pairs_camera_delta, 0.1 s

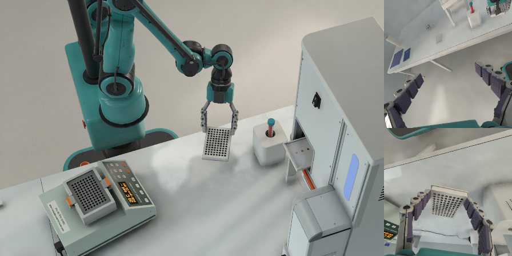R 89 2 2113, -2 88 48, 99 9 -13, 80. L 165 -582 2181, 56 82 12, -83 55 10, 116. Camera 1778, -5 -60 -80

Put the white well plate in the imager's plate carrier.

R: position x=+5 y=+10 z=-39 rotation rx=-1.3 ry=-7.2 rz=-10.2 grip=-10 | L: position x=+0 y=+0 z=+0 rotation rx=+0.1 ry=+0.0 rz=-0.1
